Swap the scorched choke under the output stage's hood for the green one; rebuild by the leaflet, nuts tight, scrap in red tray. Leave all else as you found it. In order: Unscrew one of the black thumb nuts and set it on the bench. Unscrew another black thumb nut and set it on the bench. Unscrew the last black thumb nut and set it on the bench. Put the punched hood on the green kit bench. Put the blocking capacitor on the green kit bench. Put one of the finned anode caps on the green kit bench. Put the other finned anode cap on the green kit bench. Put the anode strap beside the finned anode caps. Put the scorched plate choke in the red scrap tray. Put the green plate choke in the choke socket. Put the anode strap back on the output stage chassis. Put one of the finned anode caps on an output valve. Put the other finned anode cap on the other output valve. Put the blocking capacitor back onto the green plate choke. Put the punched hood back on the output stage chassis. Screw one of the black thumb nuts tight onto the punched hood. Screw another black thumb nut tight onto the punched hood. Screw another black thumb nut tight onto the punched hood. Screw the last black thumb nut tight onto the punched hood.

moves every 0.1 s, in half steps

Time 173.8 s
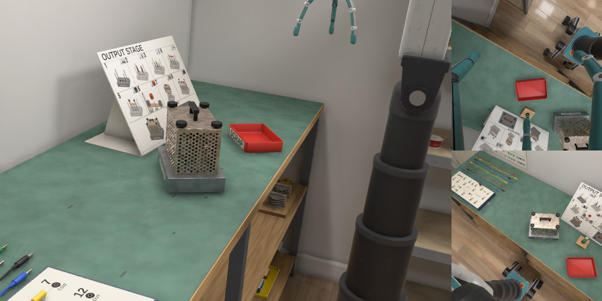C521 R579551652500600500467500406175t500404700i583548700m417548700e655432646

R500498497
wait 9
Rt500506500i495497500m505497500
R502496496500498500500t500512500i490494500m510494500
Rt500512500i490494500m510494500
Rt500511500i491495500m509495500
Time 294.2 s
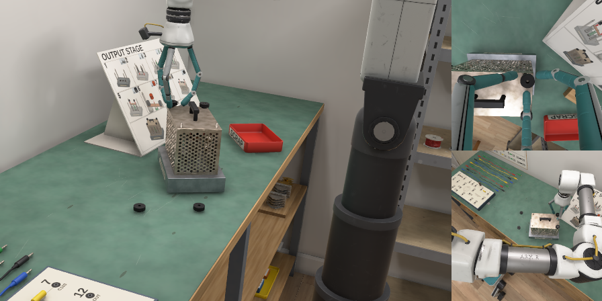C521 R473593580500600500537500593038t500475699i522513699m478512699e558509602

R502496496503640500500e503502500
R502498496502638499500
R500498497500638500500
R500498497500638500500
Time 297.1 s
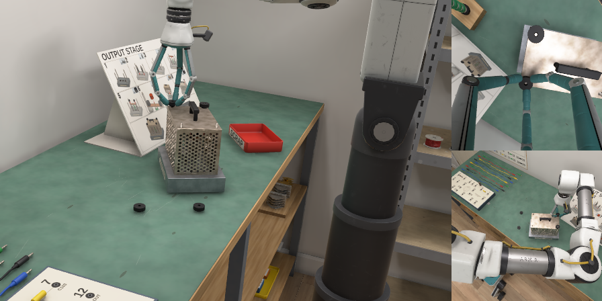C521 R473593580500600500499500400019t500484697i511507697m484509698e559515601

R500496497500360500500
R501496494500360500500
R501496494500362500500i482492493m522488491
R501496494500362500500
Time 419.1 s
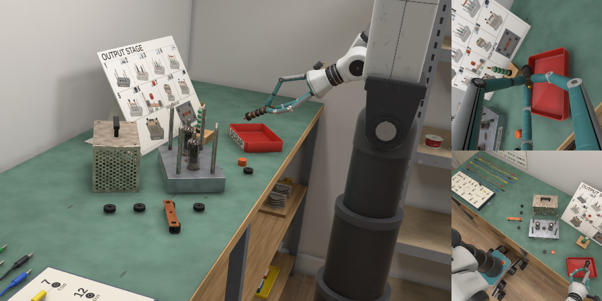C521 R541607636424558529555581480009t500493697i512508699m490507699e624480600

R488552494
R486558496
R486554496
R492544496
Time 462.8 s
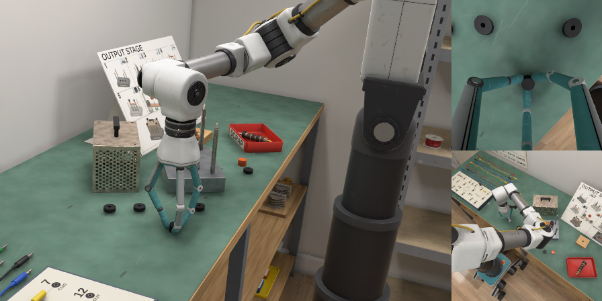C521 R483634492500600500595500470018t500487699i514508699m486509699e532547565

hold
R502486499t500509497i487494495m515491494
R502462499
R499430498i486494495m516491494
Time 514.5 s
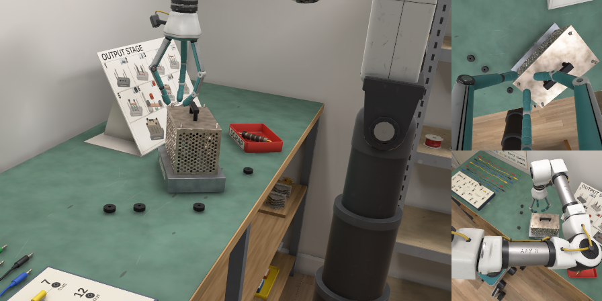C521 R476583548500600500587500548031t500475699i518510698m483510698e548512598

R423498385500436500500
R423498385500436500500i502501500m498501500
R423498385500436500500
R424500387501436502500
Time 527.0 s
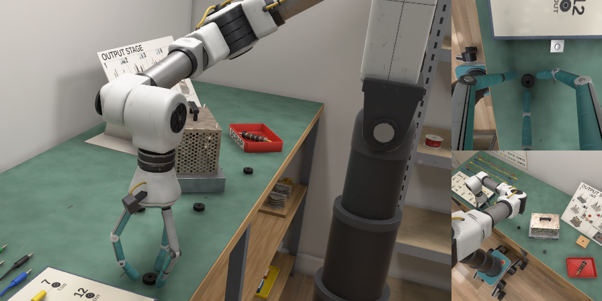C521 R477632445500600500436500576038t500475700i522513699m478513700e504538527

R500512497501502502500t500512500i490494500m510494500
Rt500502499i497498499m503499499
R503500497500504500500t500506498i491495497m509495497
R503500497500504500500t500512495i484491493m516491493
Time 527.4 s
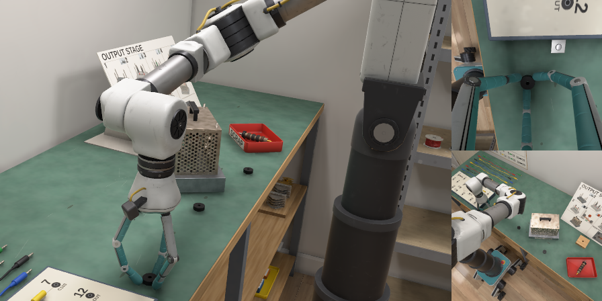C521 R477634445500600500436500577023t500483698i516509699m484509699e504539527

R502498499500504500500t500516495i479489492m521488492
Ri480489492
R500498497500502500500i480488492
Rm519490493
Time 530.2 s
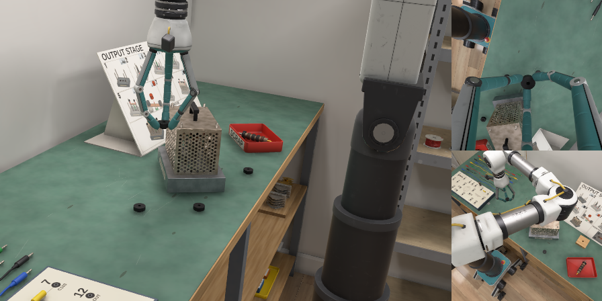C521 R475580500500600500410500544019t500486698i515508699m487508699e514507576

R493498634502484499500
R494498633500486500500
R495498635500486500500i478490492m520491492
R495498635501484502500
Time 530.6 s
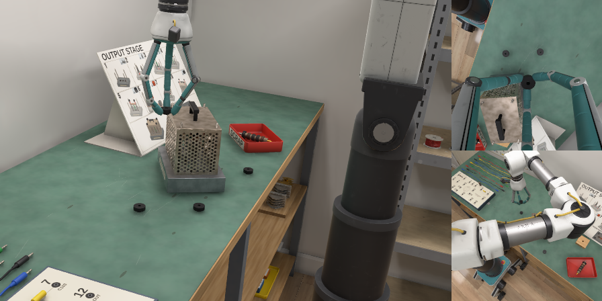C521 R474580523500600499407500536019t500486698i515509699m487508699e529504590

R494498636503484500500
R494498636503484500500
R495498635502484499500
R495498635500484500500
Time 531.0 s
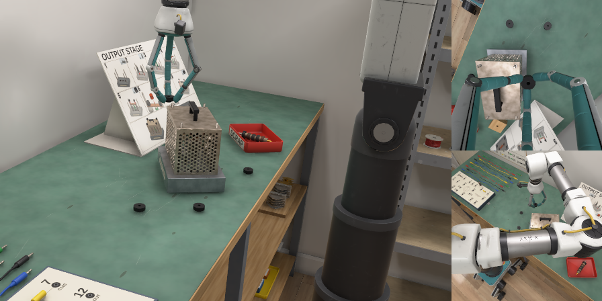C521 R473580547500600500404500527019t500486698i515509699m487509699e542501598

R495496635500484500500
R494498633501486502500
R495496630503486500500
R496498616503488500500
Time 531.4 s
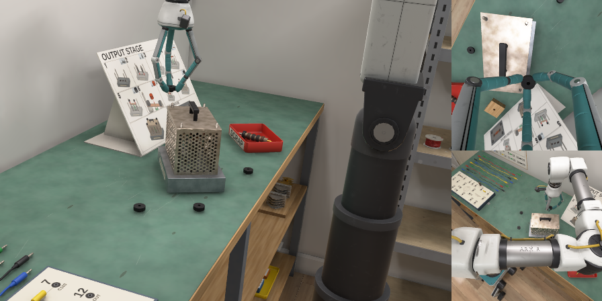C521 R472580570500600500402500518019t500486698i515509699m487509699e553499603

R497496595503488500500
R499498562
R499498531
hold
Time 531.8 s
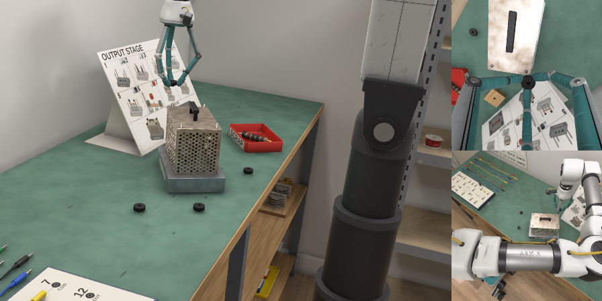C521 R472580581500600500401500514019t500486698i515509699m487509699e557498604

R502496499500500500500
hold
Rt501511496i478489491
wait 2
Rt501511497m521492492
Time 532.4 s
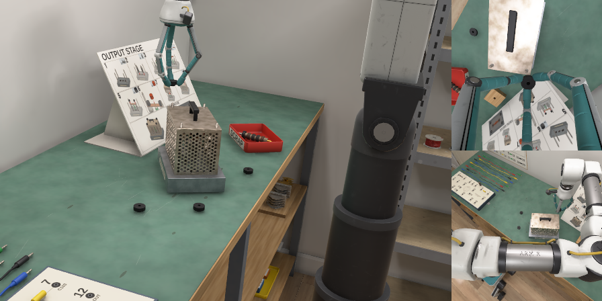C521 R472580581500600500401500514019t500486698i515509699m487508699e557498604

hold
R501496494
hold
hold
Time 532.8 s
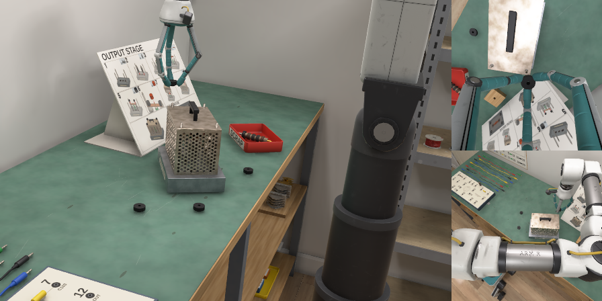C521 R472580580500600500401500514019t500486698i515509699m487509699e557498604

hold
hold
R503514497
R504530499
R507546499
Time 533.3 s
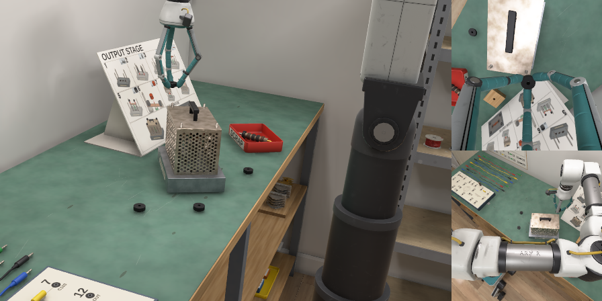C521 R472582580500600500401500514019t500486698i515509699m487509699e557498604

R507550499
R504546499
R503538497
R500528497
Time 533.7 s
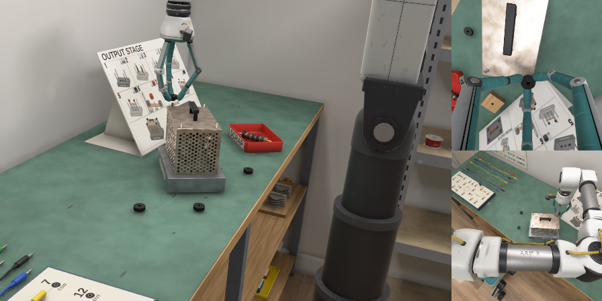C521 R472590581500600500401500514019t500486698i515509699m487509699e557501604

R502522496
hold
Rt501511497i478491492m520490492
R500498497
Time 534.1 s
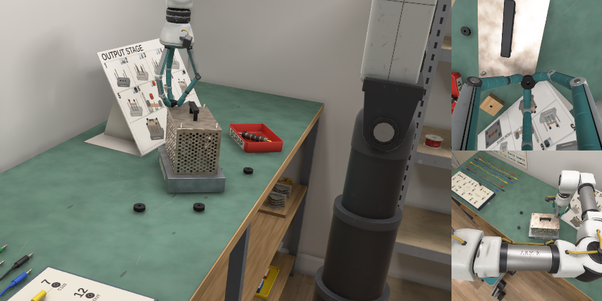C521 R472593581500600500401500514019t500486698i515509699m487509699e556502603

Rt501511496i477490491
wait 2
R500498497498544501500
R503498497498590501500e504496502
R503498497500626500500
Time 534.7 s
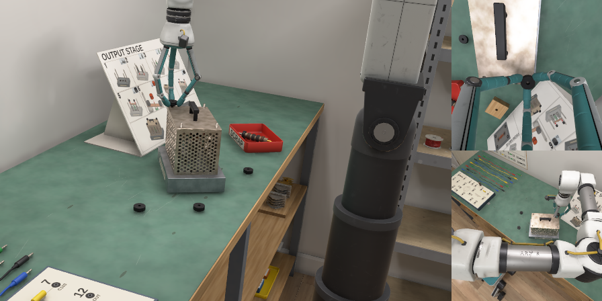C521 R472593581500600500406500534019t500486698i515509699m487508699e557503603

R503498497500636500500
R505500496500638500500t501509498i481493494m516493494
R505498496500638500500t501506498i484495495m513494495
R506498498500640500500t501507498i482494494m514494495
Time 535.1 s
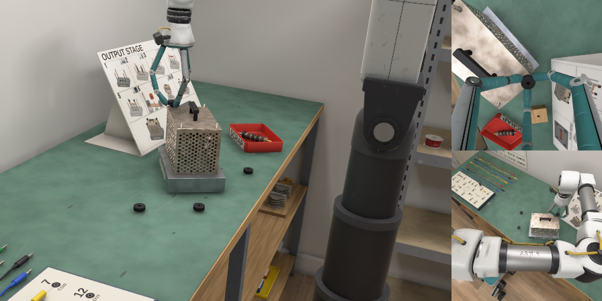C521 R473593580499600500458500591019t500486698i516509699m487509699e557503603

R505500496500640500500t501509497i478492492m516492494
R505500496500640500500t501511496i476491491m517491493
R506500495500640500500t501512496i475491491m518491493
R506500495500640500500t501512496i475492491
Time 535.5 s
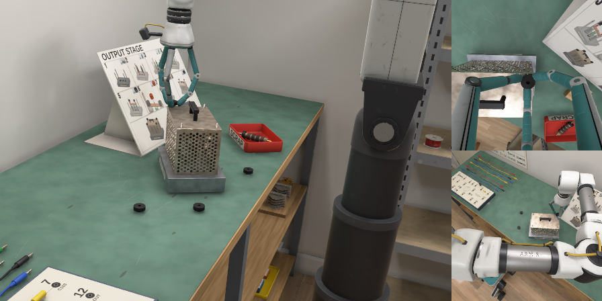C521 R472593580499600500537501593019t500485698i516508699m488508698e558504603

R506500495499638498500t501512496i477493492
R506500495499638498500e499504498
R506500495500638497500
R506498495500640497500
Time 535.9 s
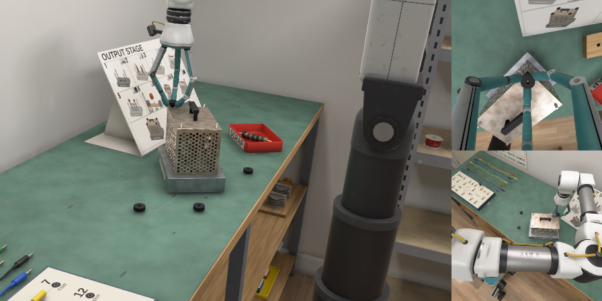C521 R472593580499600500593501537019t500485698i516508699m488508698e558505603

R506500495499640498500t501513496i475493491m516491493
R506500495500640500500t501513496i474492490
R506500495500640500500
R505498493499638498500
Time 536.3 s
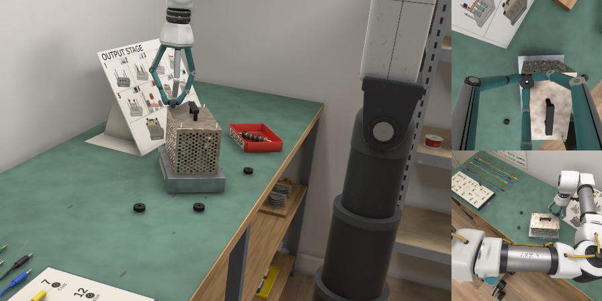C521 R472593580499600500591501458019t500484699i515507698m486506698e558506603

R502500493499638498500
R502500493499638498500e496504498
R502498493499640498500
R502498493499640498500t501514495i477491491m519494493
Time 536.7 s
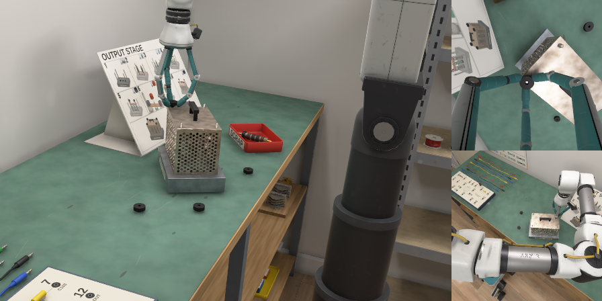C521 R472593581499600500532500405019t500484699i514508698m486506698e558507603

R502498493500640500500t501513495
R502498493500638500500t501513496i478490491
R502498493500638500500
R502498496500638500500t501513496i479490492m520494493
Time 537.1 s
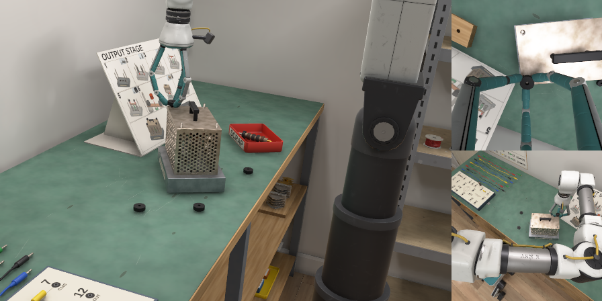C521 R472593581499600500453500412019t500485698i514508698m485507698e558509602

R502500496499632498500t501510497i484492494m515496495
R502498496499596498500t500503499i494497498m505498498
R502498496500554500500t500499500i500501500m499500500
Rt500498500i501501500m499500500
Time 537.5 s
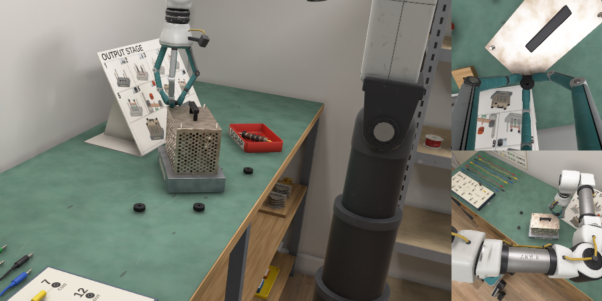C521 R472593581500600500411500454021t500484698i515509698m484507699e558510602

Rt500498500i501501500m499500500
Rt500498500i502501500m498501500
Rt500494500i505503500m495503500
Rt500494501m494505501
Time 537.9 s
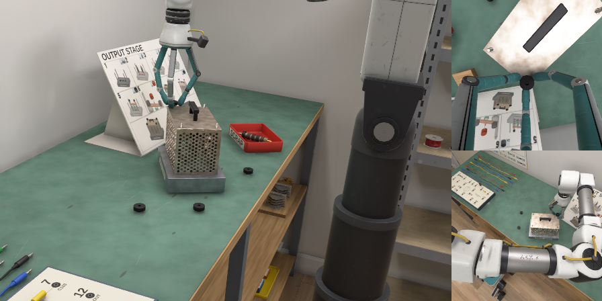C521 R472594580500600500410500457027t500480698i517510698m482509699e558510602

Rt500495501i504502501m496504501
Rt500497501i502501501
R500498497500476500500i502501501
R500498497500432500500
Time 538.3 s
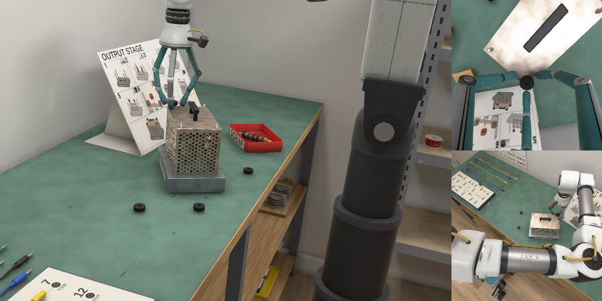C521 R472594581500600500411500454038t500475699i522513699m478512700e558510602

R502498496500392500500
R502496496500370500500e501486504
R503496497500364500500
R502496499500362500500
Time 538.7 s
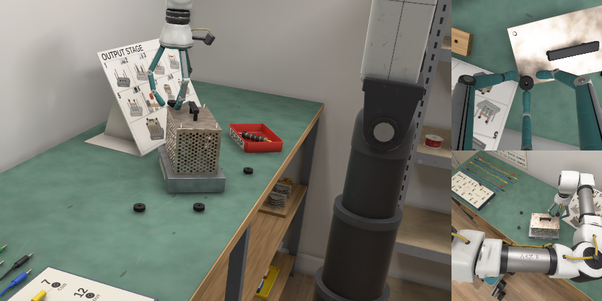C521 R472594580500600500459500409038t500474700i522513700m478512700e558509602

R502496496500362500500
R502496496500362500500
R502496496500360500500
R502498496500360500500
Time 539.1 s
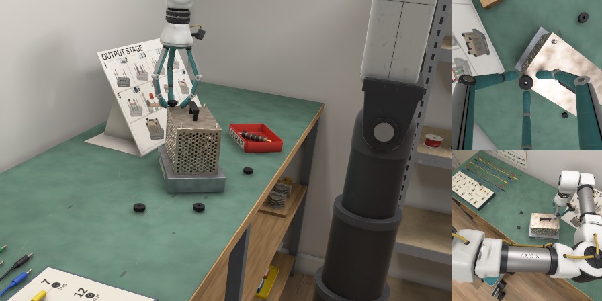C521 R472593580500600500538500407038t500474700i522513700m478512700e558508603

R500498497500360500500
R500496497500362500500
R502496496500362500500
R502496496500360500500e503488503
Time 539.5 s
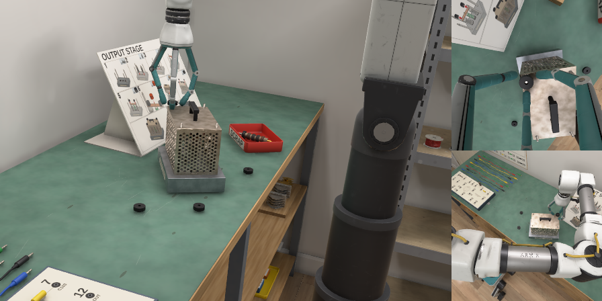C521 R472593580500600500593500464038t500474700i522513700m478512700e557507603

R503496497500360500500
R503496497500360500500
R503498497500362500500
R500496497498362501500
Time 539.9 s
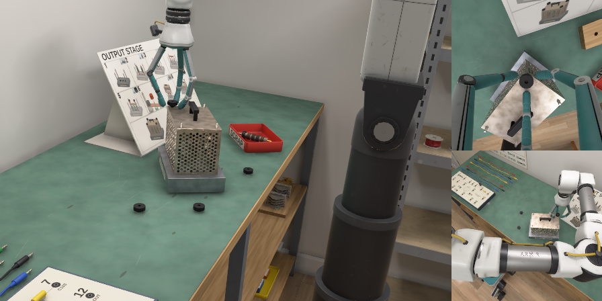C521 R472593580500600500590500543038t500474700i522513700m478512700e557505603

R500496497498362501500
R502496496500360500500
R503498497500360500500
R503496497500360500500
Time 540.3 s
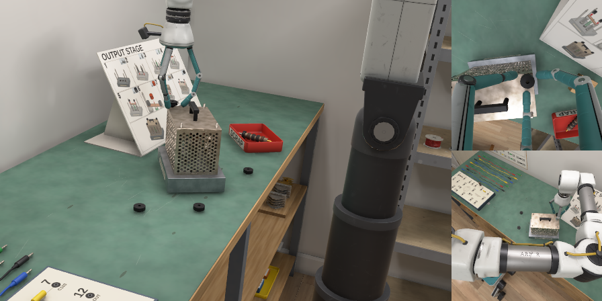C521 R472593580500600500531500595038t500474700i522513700m478512700e557504603

R502496496500362500500e503490503
R502496496500362500500
R502498496500360500500t500501500i499499500m502500500
R500496497500360500500t500506499i492495498m508496498
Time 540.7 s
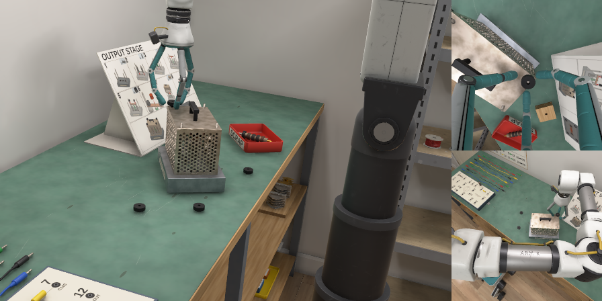C521 R472593580500600500453500588038t500475700i522513700m478513700e557503603

R503498497500360500500t500502500i498499500m502499500
R503496497500362500500t500504499i495497499m505497499
R503496497500384500500t500509498i489494497m511494497
R500496497500426500500t500504500i497498500m503498500
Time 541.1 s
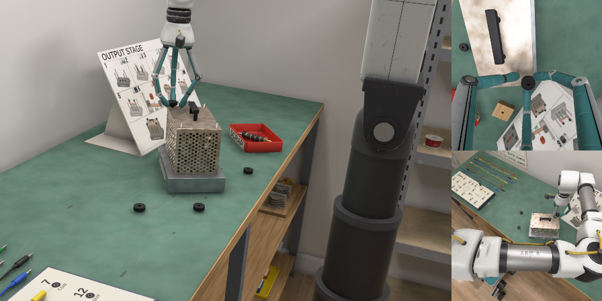C521 R473593580500600500404500529025t500481698i516509699m484509699e557502603

Rt500502501i502501501m498501501
Rt500501502
hold
Rt500504499i494496498m507497498
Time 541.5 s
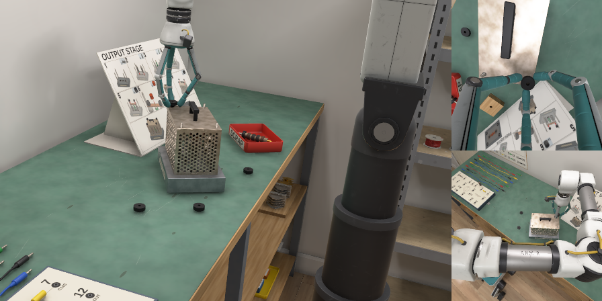C521 R473593580500600500401500514025t500485700i517510699m481510700e557502603

Rt500511496i483490495m518491495
hold
R502496496500506500500t500513495i482490493m520490493
R502496496500544500500
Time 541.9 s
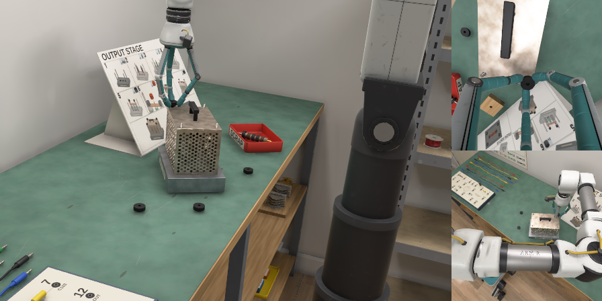C521 R472593580500600500401500515020t500486699i515508699m484508699e557502603

R502498496500588500500e504496502
R500498497500622500500i482490493
R500496497500634500500
R500496497500638500500
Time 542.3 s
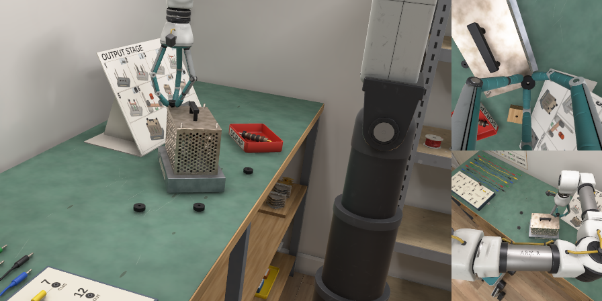C521 R472593580500600500426500567019t500487698i516507699m485509699e556502603

R503496497500638500500t500512496m517489493
R503498497500640500500
R503498497500640500500i480492493m516488493
R503498497502640499500i478492492m516487493
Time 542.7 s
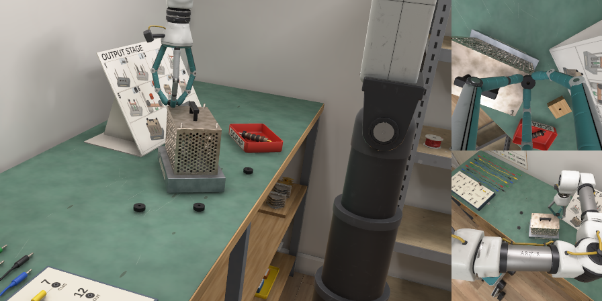C521 R472593580500600499498501600019t500486698i517507699m486508699e557504603

R503496497502640499500t500515495i475491491m518486492
R504496499502640499500t500517493i472489489m521485490
R506498498500640500500t500518493i471489488m522485490
R506498498500640500500e506502501
